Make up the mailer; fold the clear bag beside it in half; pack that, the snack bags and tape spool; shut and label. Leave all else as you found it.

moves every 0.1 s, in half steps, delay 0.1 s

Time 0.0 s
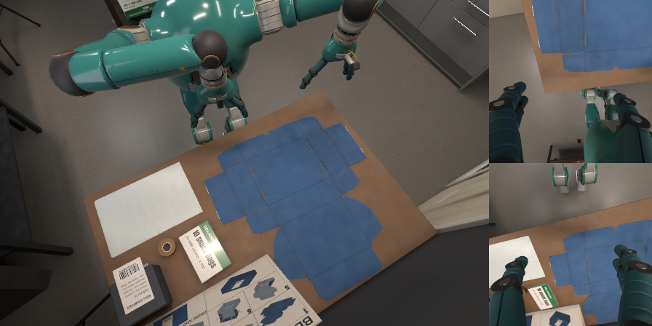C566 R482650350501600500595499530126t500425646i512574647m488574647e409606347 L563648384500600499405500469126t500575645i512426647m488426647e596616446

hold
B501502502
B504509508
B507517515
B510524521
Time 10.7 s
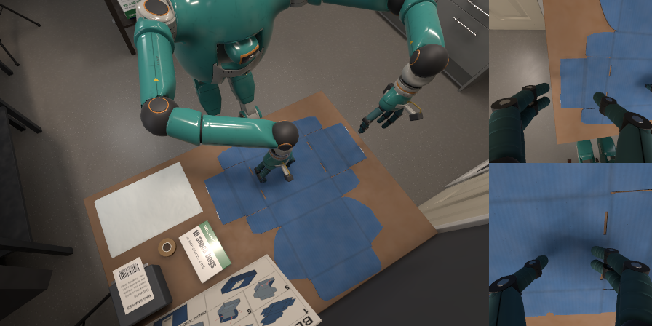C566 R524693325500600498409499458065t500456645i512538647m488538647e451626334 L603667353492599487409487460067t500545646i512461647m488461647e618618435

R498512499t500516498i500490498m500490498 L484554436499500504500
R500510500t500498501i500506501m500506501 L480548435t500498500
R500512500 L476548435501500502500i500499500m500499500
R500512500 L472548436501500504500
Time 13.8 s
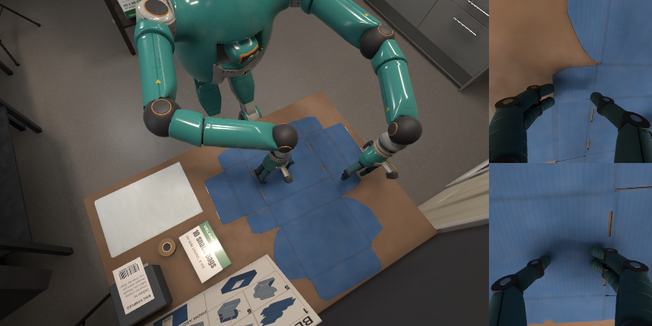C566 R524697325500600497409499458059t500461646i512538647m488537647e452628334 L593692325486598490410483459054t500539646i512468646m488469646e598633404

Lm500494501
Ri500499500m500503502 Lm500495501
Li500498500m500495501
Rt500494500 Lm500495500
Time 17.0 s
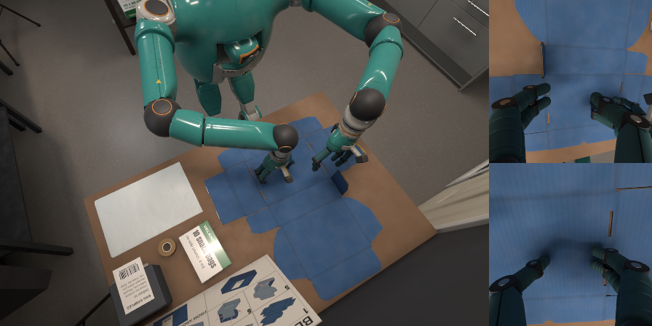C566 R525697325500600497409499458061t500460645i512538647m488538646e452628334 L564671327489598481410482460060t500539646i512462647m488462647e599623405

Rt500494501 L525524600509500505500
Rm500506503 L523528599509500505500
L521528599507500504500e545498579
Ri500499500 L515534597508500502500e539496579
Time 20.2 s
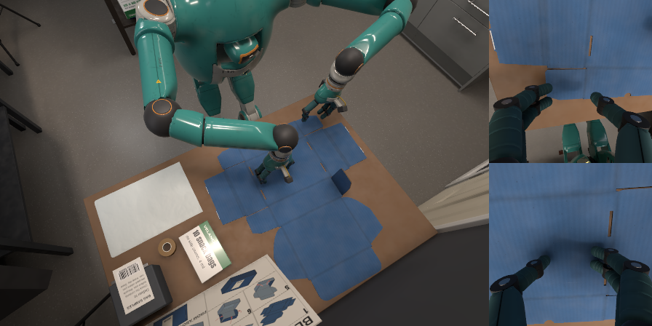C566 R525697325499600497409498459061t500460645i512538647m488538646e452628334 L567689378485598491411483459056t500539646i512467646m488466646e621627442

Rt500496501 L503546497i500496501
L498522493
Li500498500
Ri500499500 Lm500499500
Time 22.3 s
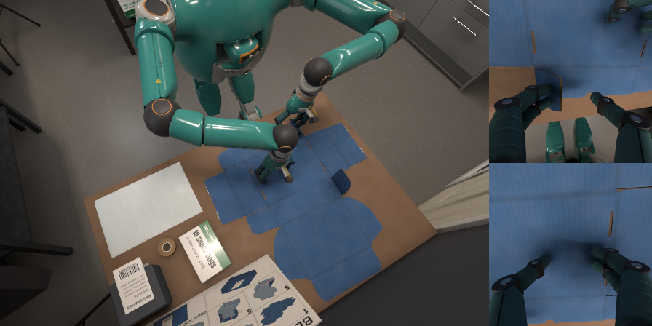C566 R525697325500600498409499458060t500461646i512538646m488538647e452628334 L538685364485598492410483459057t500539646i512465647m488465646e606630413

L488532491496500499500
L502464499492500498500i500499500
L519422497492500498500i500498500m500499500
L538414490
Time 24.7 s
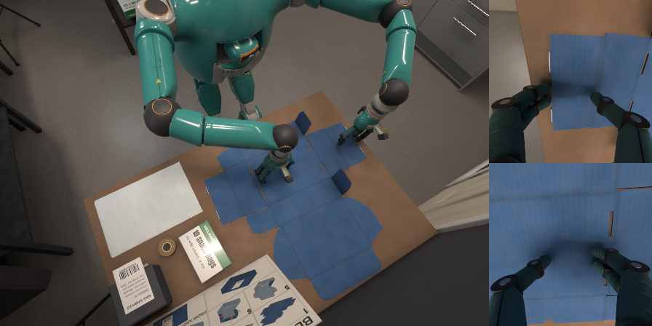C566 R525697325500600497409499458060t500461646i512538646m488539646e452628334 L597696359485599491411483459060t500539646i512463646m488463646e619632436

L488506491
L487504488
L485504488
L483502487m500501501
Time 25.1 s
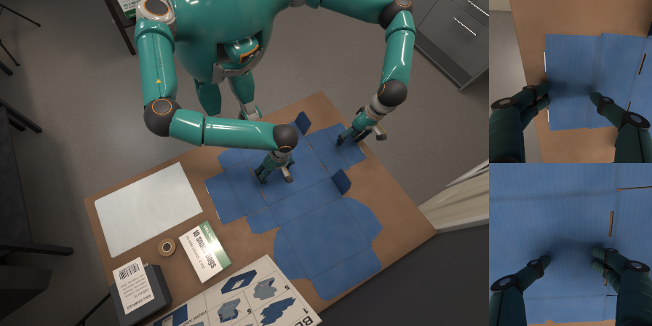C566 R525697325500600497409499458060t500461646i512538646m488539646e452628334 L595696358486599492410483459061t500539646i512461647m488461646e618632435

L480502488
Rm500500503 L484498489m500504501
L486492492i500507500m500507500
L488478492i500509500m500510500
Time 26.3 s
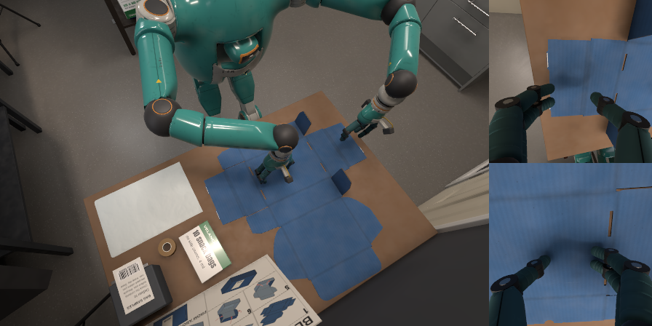C566 R525697325500600497409499458060t500461646i512538646m488538647e452628334 L596687359485598491410483459052t500539646i512470645m488470645e619629436

L501544496i500492501m500491501
L497526495i500494501
hold
Rt500498501
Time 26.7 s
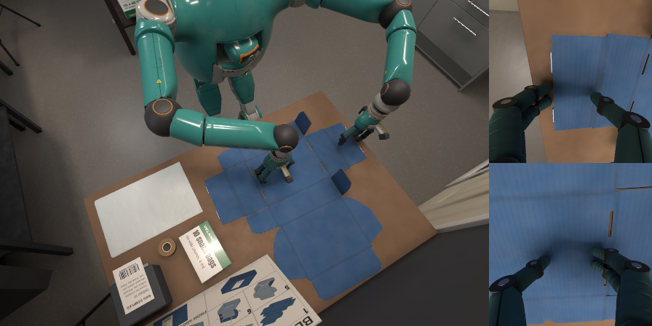C566 R525697325499600497409498458061t500460645i512538646m488538646e452628334 L597696359485598491411483459058t500539646i512464646m488464646e619632437

hold
Li500498501m500497501
L493504494e499494496
L486504490i500497500
Rt500498501 L482504489
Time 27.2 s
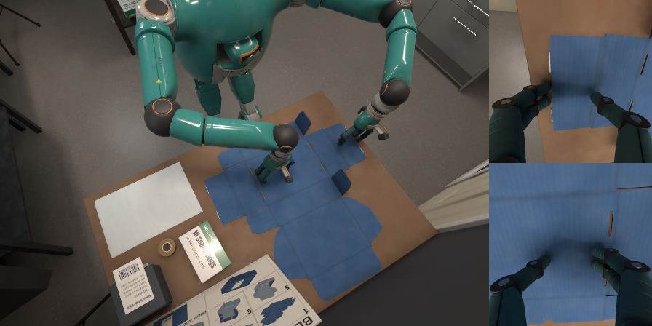C566 R525697325500600497409499458060t500461645i512538646m488538646e452628334 L596696359485599491411483459061t500539646i512462647m488461647e619632436

L482506489
L483504487i500501500
L481504487i500503500m500503500
L484500489i500505500m500505500
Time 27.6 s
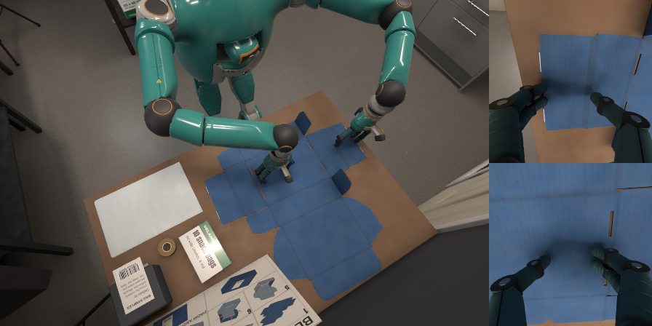C566 R525697325500600497409499458060t500461645i512538646m488539646e452628334 L593695357486599492411484458066t500539646i512456647m488457647e618632434

L488492491i500508500m500507500
L488476491i500511500m500510500
L484462489i500513499m500512499
L475454485i500514499m500513499
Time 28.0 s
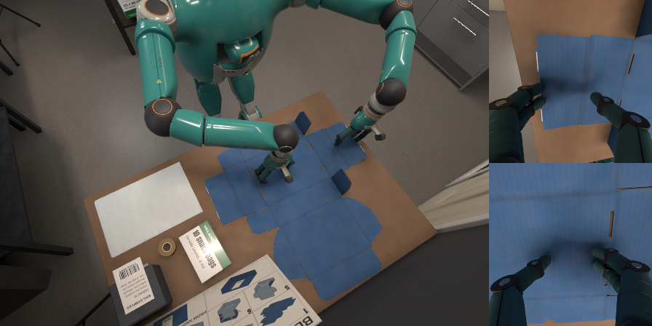C566 R525697325500600497409499458060t500461645i512539646m488539646e452628334 L592692357486599492411484458068t500539646i512454647m488454647e618631433

L473456484i500516499m500515499
L502476499i500517499m500516499
L536504514i500518498m500517498
Rm500499503 L543534516i500514498m500513498
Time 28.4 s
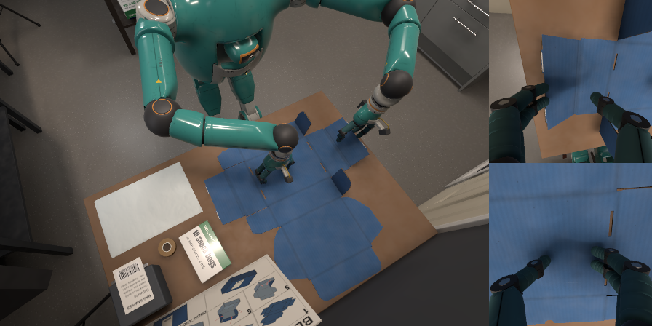C566 R525697325500600497409499458060t500461645i512538646m488538646e452628334 L592685357486599492410484459059t500539646i512463647m488463647e618627432

Rt500498501i500499500 L530552510i500504500m500503500
L514554502i500493501m500494501
L501544496i500491501m500491501
L497526495i500492501
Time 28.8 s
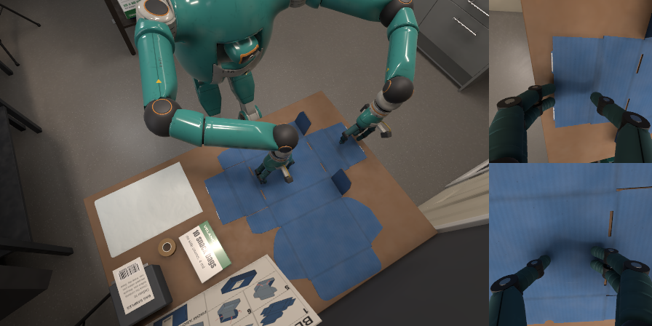C566 R525697325500600497409499458060t500461646i512538647m488538647e452628334 L597694359485598491411483459055t500539646i512468646m488467646e619631437

hold
hold
L495504495i500497500m500498501
L488504491
Rm500499502 L482504489m500498501
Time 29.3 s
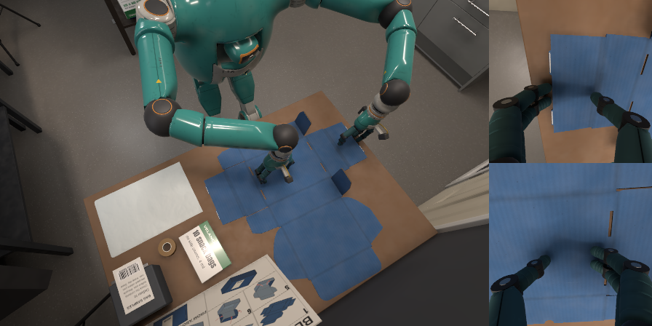C566 R525697325500600497409499458060t500461646i512538647m488538647e452628334 L597696359485598491411483459060t500539646i512463647m488463646e619632436

L482504489
L479506486m500502500
L477504485i500505500m500505500
L484500489i500506500m500507500
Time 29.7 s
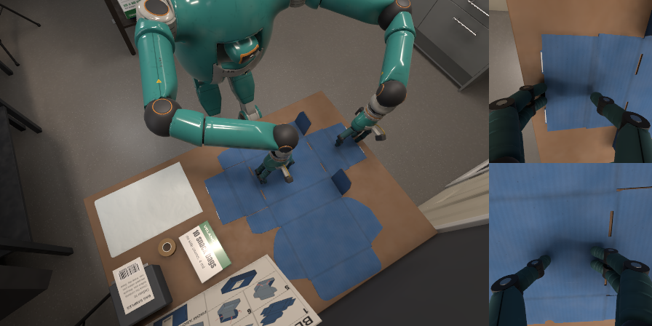C566 R525697325500600497409499458060t500461646i512538647m488539647e452628334 L594695357486599491411484459066t500539646i512457647m488456647e618632434

L488492492i500509500m500509500
L489482493i500512499m500512499
L488476492i500513499m500513499
L484470489i500515499m500515499
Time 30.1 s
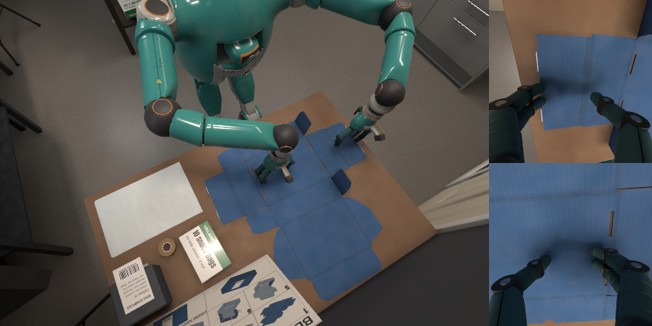C566 R525697325500600497409499458060t500461646i512538647m488539647e452628334 L593693357486599492411484458068t500539646i512454647m488454647e618632433

Rm500498502 L478466488i500516499m500516499
Rt500497500 L471466484i500517499m500517498e494480484
L473470484i500518498m500518498
L504488499i500519498m500519498
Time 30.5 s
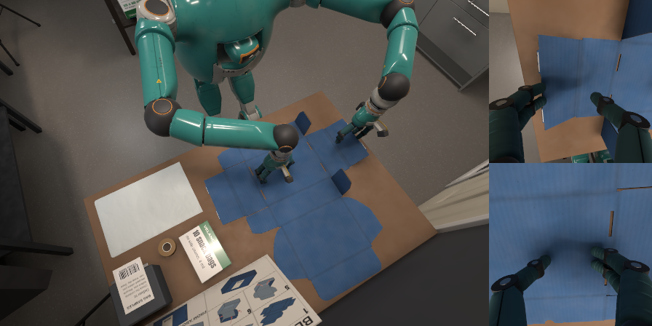C566 R525697325500600497409499458060t500461646i512538647m488539647e452628334 L591686356487599492411484458067t500539646i512455647m488455647e617628432

Rm500498502 L538512514i500518498m500518498
L545540518i500513498m500513498
Ri500501500 L532556511i500502500m500503500
L516556502i500491502m500492502
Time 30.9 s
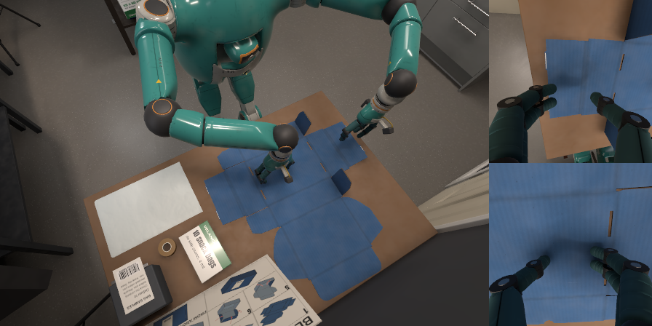C566 R525697325500600497409498458060t500460645i512538646m488538646e452628334 L595687358485599491410483459049t500539646i512473645m488473645e619628435

Rt500499501 L503546497i500489502m500489502
L499528496i500491501m500490501
L499512498
Li500497500
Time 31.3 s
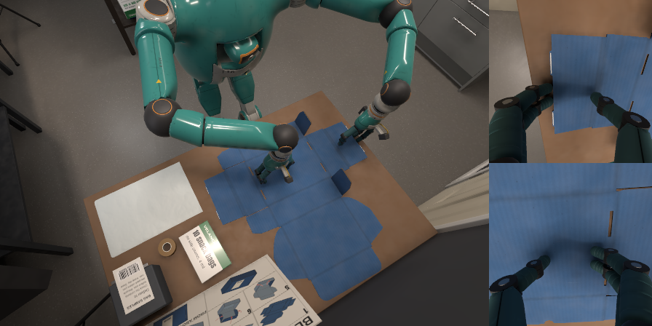C566 R525697325500600497409499458060t500461645i512538646m488538646e452628334 L597696359485598491411483459057t500539646i512465647m488465647e619632436

Lm500497500
Li500498500m500497500
Rt500499501 L495504495i500497500m500496500
L488504491
L484504489
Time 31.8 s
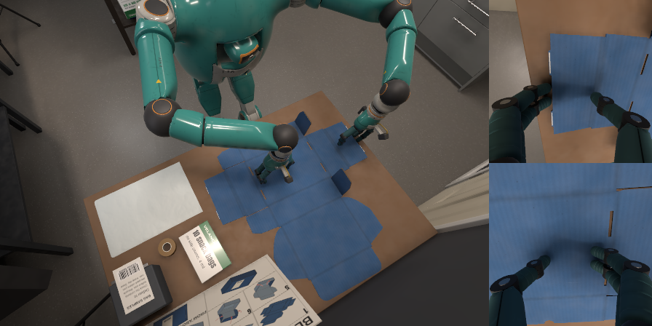C566 R525697325500600497409499458060t500461645i512538646m488538646e452628334 L596696359485598491411483459060t500539646i512462646m488462646e619632436

L482504489m500499501
L479504486m500501501
L477504485i500505501m500504501
L480498488i500509501m500508501
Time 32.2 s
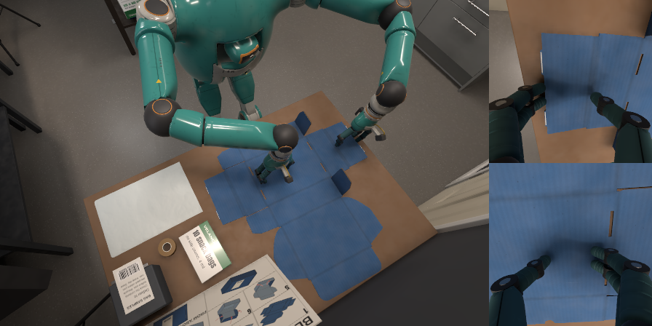C566 R525697325500600497409499458060t500461645i512538646m488539646e452628334 L594695358486599492411484458068t500539646i512454646m488454647e618632434

Rm500497503 L484492489i500513500m500512500
L486482490i500516500m500515500
L484472489i500519499m500518499
Rt500498501 L478468488i500520499m500519499
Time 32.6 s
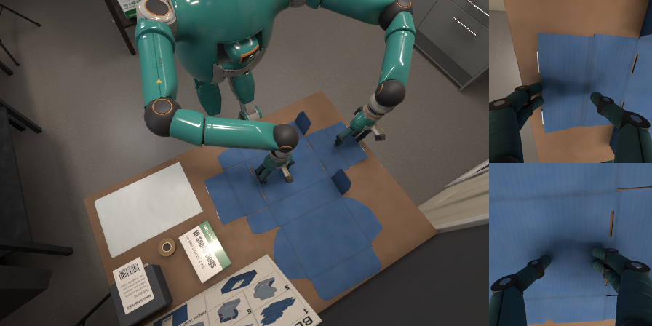C566 R525697325500600497409499458060t500461645i512538646m488539647e452628334 L593693357486599492411484458071t500539646i512451647m488451647e618631433

L475466485i500521498m500520498
Rt500497501 L466464480i500522498m500521498
Rm500496502 L466470480i500521498m500520498
L499490498i500520498m500519499
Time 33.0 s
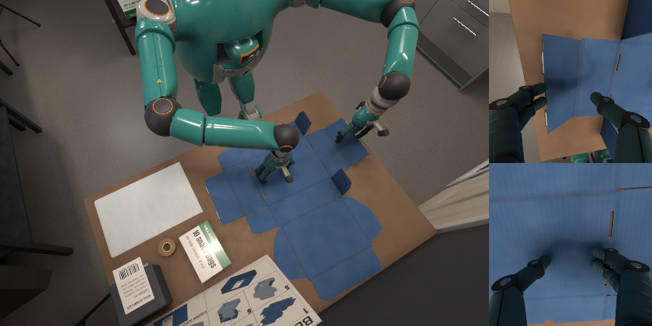C566 R525697325500600497409498458060t500462646i512538646m488539647e452628334 L590685356487599492411485458064t500539646i512458646m488458646e617628432

L549510518m500509499
Rm500498502 L558536522i500504499m500503500
L539556515i500498500m500491501
Rt500499500 L517558505i500495501m500488502
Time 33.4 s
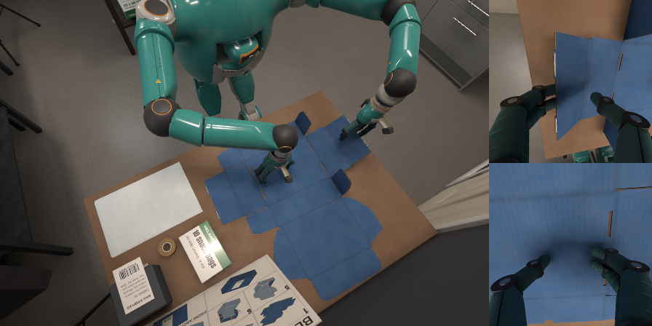C566 R525697325500600497409499458060t500460646i512538646m488538647e452628334 L595686358485598491411483459047t500539646i512476645m488475645e619629435

L503548497i500491502m500489502e499512502
Rm500498502 L497530495i500489502m500493501
Li500491501m500497500
Lm500497500
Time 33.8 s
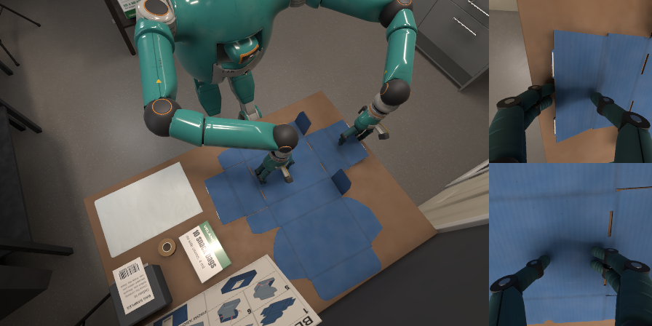C566 R525697325500600497409498458060t500460645i512538646m488538647e452628334 L597696359485598491411483459056t500539646i512468646m488464647e619631436

Rm500498502
L503506497499500502500i500498500m500497500
Rt500500501 L506502500494500513500i500498500m500496500
L510496501489500524500i500497500
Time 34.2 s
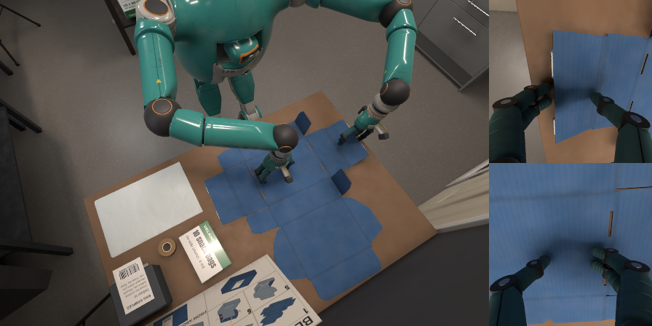C566 R525697325500600497409499458060t500460645i512538646m488538646e452628334 L597696359484598490411481459059t500539646i512463646m488463646e619632436

L514494502488500530500
Rm500498502 L514492502488500530500
L512492501488500530500i500499500
L507492498486500529500i500501500m500501500
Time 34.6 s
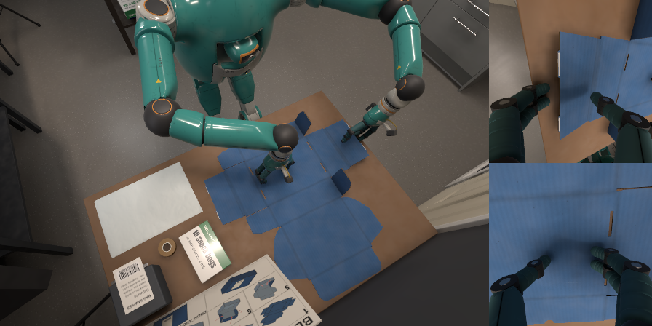C566 R525697325500600497409499458060t500461646i512538646m488538646e452628334 L599693360464591482417459462061t500539646i512461646m488461646e621633443

L503494497486500529500i500501500
L497496495486500527500
L492498492488502528500
L490498491489502526500
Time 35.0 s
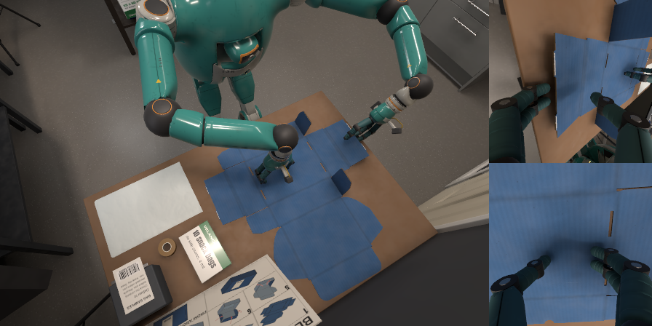C566 R525697325500600497409499458060t500461646i512538646m488538646e452628334 L598691360445579473428439468061t500539646i512462647m488461646e622637448

L485496488493500517500
L477492485499498504500
L470484481504500495500
L468478481505500489500
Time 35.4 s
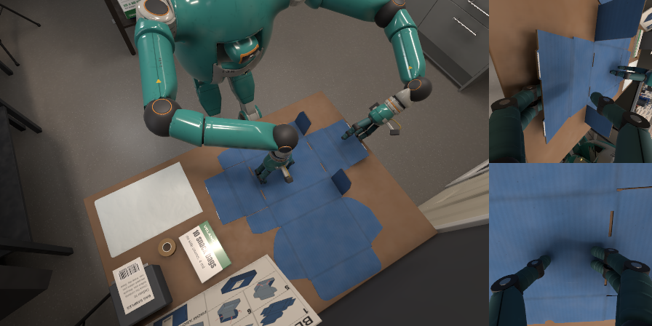C566 R525697325500600497409499458060t500461646i512538646m488539646e452628334 L594689357439573470433432470061t500539646i512462647m488461646e622640448

Rt500499500 L464474480506500487500
L458472478509500484500
Rm500497502 L448470471512500480500
L441470467510500478500
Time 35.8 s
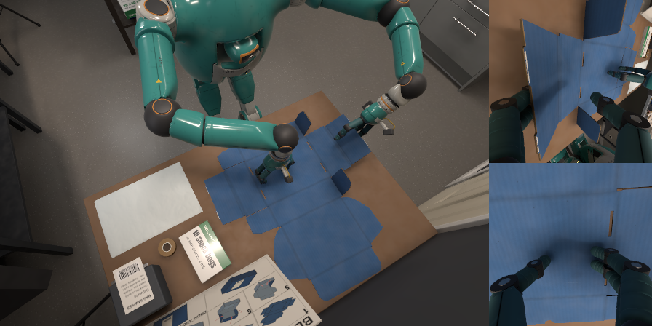C566 R525697325500600497409499458060t500461645i512538646m488539646e452628334 L585683354447581474426441467062t500539646i512460647m488461646e621635443

L435476466511500474500i500502500m500502500e479466432
L429484464514500471500i500503500
Rt500499501 L428490462515500469500m500503500
L437494466515500469500i500504501
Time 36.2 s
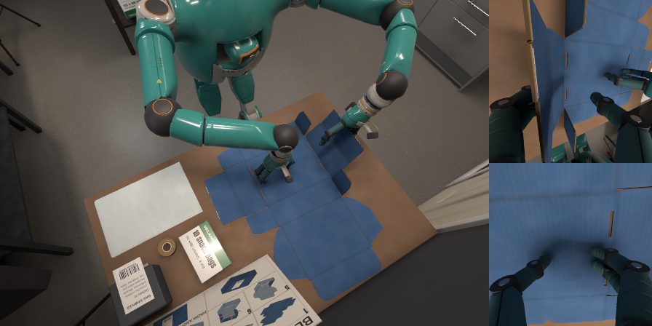C566 R525697325500600497409498458060t500461645i512538646m488539646e452628334 L571678347465592482416461462062t500539646i512460646m488460646e616629430

L483480487514500473500i500504500
L530460510512500478500m500503501
Rt500499501m500497503 L558452522509500484500
L564456524508500488500m500501500
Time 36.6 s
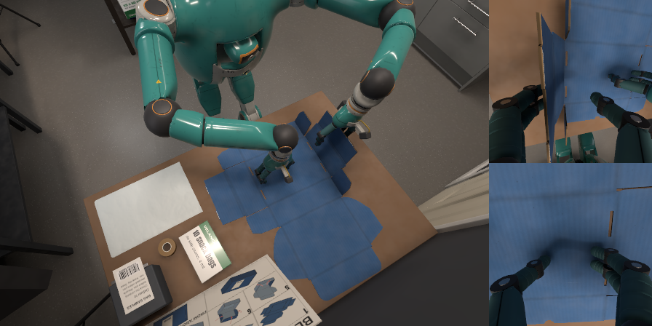C566 R525697325500600497409499458060t500461645i512538646m488538646e452628334 L570671347483598490411480459060t500539646i512463647m488463647e610622419

L566464524504500493500m500499500
L564474526i500501500
L543488516i500499500
hold
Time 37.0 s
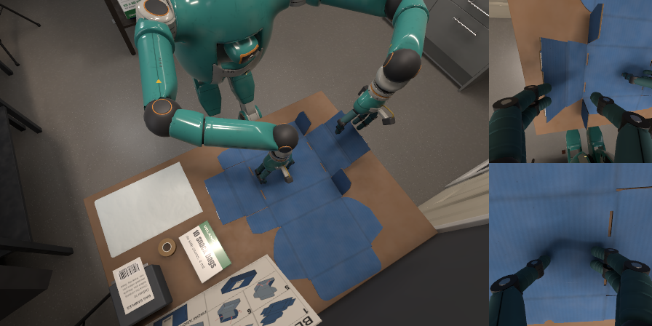C566 R525697325500600497409499458060t500461646i512538646m488538647e452628334 L584664353488599492410485459059t500539646i512464647m488463647e614617426

hold
Li500499500
Rm500497502
hold
hold
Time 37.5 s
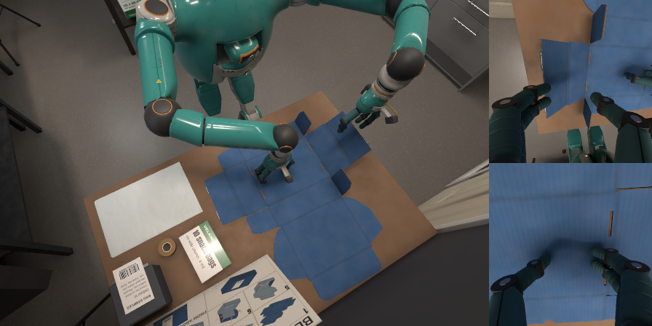C566 R525697325500600497409499458060t500461646i512538646m488538647e452628334 L584664353488599492410485459060t500539646i512463647m488462647e614617427

L504506493
hold
L502504494
hold
hold
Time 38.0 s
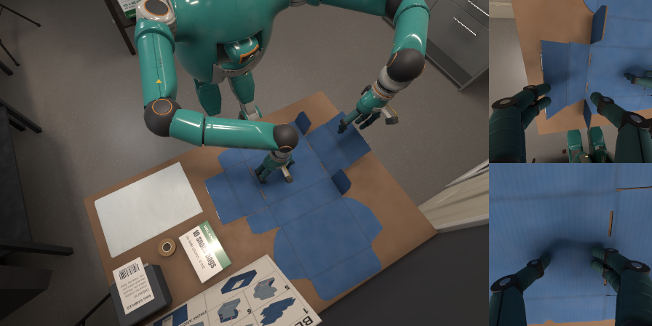C566 R525697325500600497409499458060t500461646i512538646m488538647e452628334 L585664352488599492410485459060t500539646i512463647m488462647e614617426

R493498494 L464508472504500495500
R490458485503500497500 L427514449505500489500
R479438455503500488500m500499500 L406514441506500487500e441492413
R463448430502498484500t500501499m500502498 L408516448506498487500
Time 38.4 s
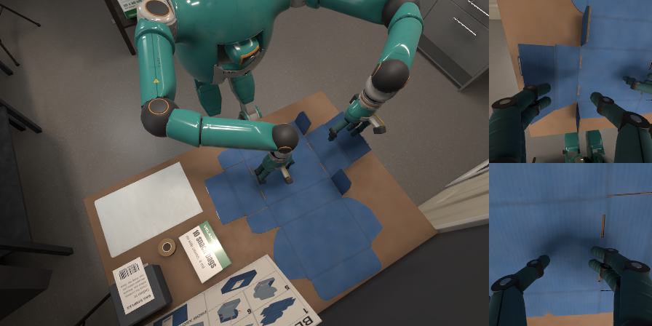C566 R523691322501600499409500458060t500460646i512538646m488536648e450626334 L575666345492600495409491459060t500539646i512462647m488462647e610618418

R457466416502498484500 L420534451505500489500
R456478409504500485500 L434560453505500491500
R461488407504500486500 L460582464502500494500
R467498406503500488500 L482596476
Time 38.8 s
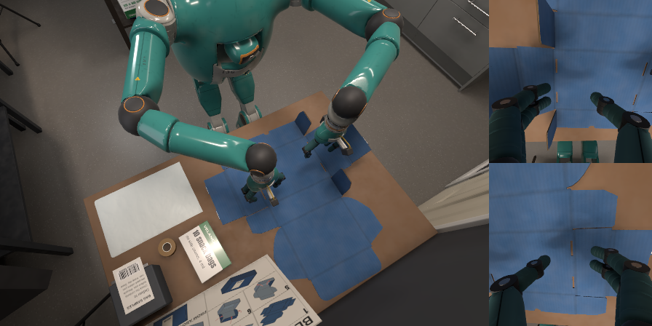C566 R514684304513599501410512458060t500461645i512538646m488537647e439624333 L558675335500600499409500458060t500539646i512462647m488462647e595619402

R482524414504500493500 L495594486
R497552429 L498584491
R505562458 L499566496
R505558483499500502500 L500550500
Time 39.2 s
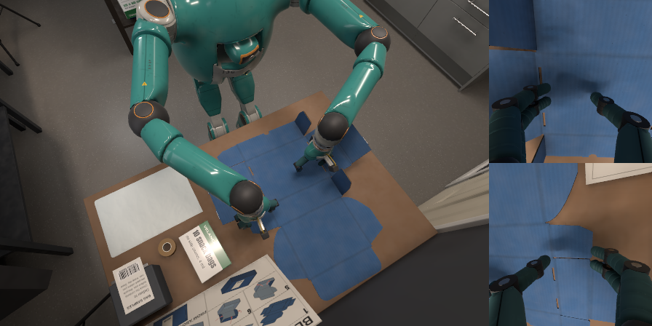C566 R511690287517598504411518458060t500461645i512538646m488538646e443628333 L557694332501600499409500458060t500539646i512462647m488462647e591629398

R503536497 L499540502
L499544502
L501546502
L501546502m500501501
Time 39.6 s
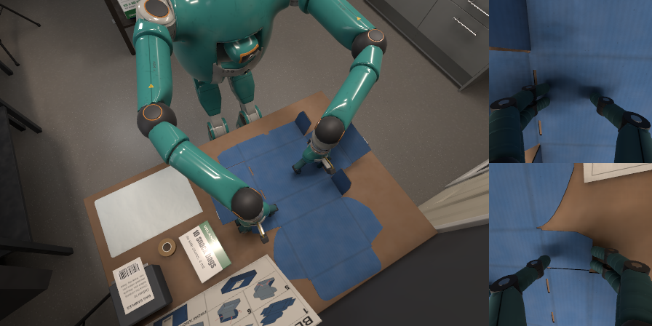C566 R511696286517599504411517458060t500461645i512538646m488538646e446632334 L557697332501600498409500458060t500538645i512461646m488461646e590632398

hold
Lt500502501i500502501m500502502
L503546503m500503502
Li500503501
R504504495 Lt500503501
R504506493 Lm500504502
R504506493 Lt500503502i500504502
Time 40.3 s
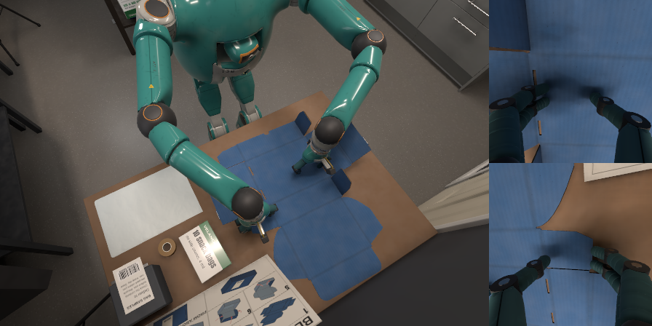C566 R511696286517599504411517458060t500461645i512538646m488538646e447632334 L557697332501600498409500458060t500538645i512461646m488460645e590632398

R504506493m500501501 Lt500503502m500504503
Lt500503502
hold
Lt500503501m500504502
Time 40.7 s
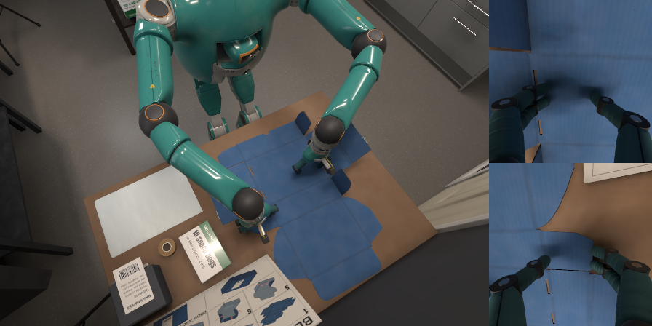C566 R511696286516599504411516458060t500461645i512538646m488538647e448633334 L557697332501600498409501458060t500539646i512462647m488461647e590632398

L501544502
L501540502t500504501
L501538502
hold
Li500503500
hold
Lt500503500i500502500
R509506498
R516504500m500502500
R518504503 Lm500502501
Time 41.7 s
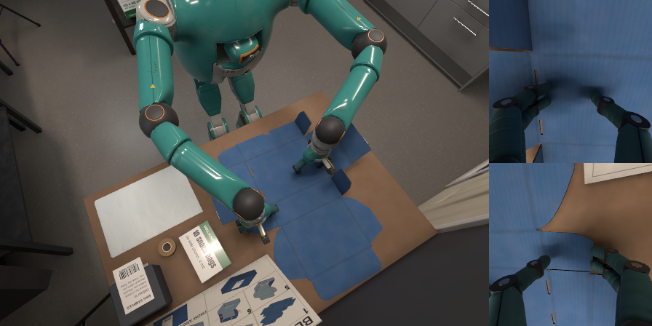C566 R511696286516599504411516458061t500461645i512538646m488539647e448632334 L557697332502600499409501458060t500540646i512463647m488463647e590631398

R518502503i500499500m500498500
R516496502i500497500m500496500
R512488501i500494500m500494501 Li500502500
R512476501i500492499m500492500
